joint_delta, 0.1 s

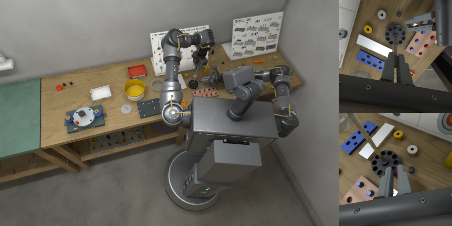R joints 80 20 -113 92 -13 -12 -93, 583 40 72, 33 70 -64, 90 -43 0, 10. L joints 109 8 -116 82 -70 22 -71, 579 103 197, 0 0 -100, -82 -58 0, 7. Torso joints 746. Base. Camera -361 281 1244, 48 -1 -88, 7 -100 4

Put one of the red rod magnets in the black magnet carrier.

R499492501492499500502497 L501500500501500500501494 B500500500
